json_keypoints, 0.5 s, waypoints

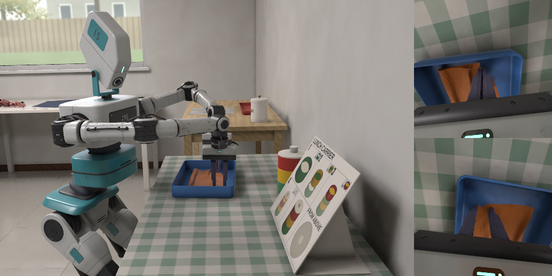R 535 40 19, -2 0 -100, -96 -29 2, 29. L 451 255 20, 2 -10 -99, 96 29 -1, 2. Base. Camera 1054 -1425 571, -35 91 -22, 93 36 -3
{"right": {"points": [537.4, 39.7, 138.5, 558.5, 47.2, 18.1, 511.6, 33.0, 19.0]}, "left": {"points": [448.2, 266.9, 139.0, 461.3, 258.2, 19.5, 440.4, 251.8, 19.7]}, "base": [0.0, 0.0, 0.000]}

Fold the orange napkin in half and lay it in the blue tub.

{"right": {"points": [521.8, 34.9, 136.7, 532.2, 39.2, 16.5, 507.1, 31.6, 16.9]}, "left": {"points": [447.9, 267.0, 136.9, 460.3, 258.1, 17.4, 440.4, 252.1, 17.6]}}
